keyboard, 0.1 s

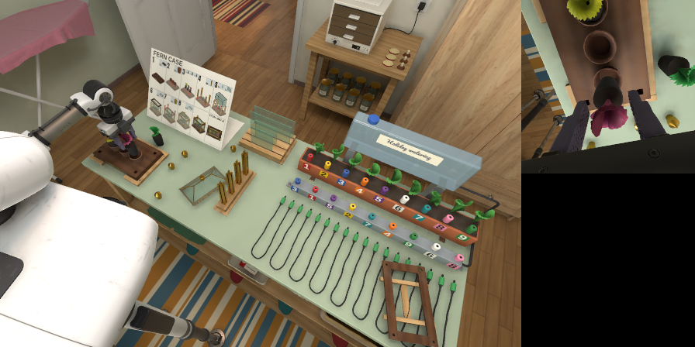R -487 781 667, 0 100 0, 50 0 87, 49. Base. Camera 916, 1 83 56, 100 -1 0

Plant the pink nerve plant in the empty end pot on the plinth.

> f2 x1
